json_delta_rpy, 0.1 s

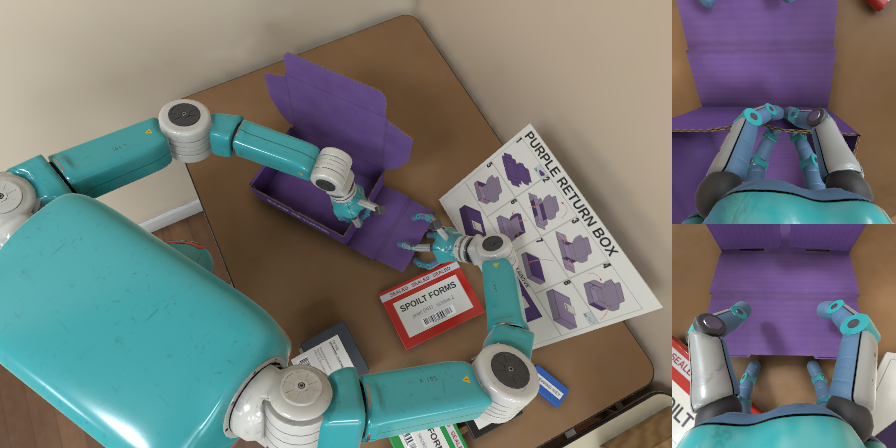R 476 -302 40, -3 73 -68, 72 -45 -52, 91, tips 0 -52 124, 53 0 123, 0 52 124, -53 0 124. L 438 -156 76, 5 -31 -95, -70 -69 18, 3, tips 0 8 123, 9 0 123, 0 -8 123, -9 0 124. Base. Camera 122 -297 1018, 28 18 -94, 53 -85 -1

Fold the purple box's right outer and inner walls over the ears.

{"right": {"position": {"x": -0.6, "y": 7.0, "z": -0.7}}, "left": {"grip": 0.00}}
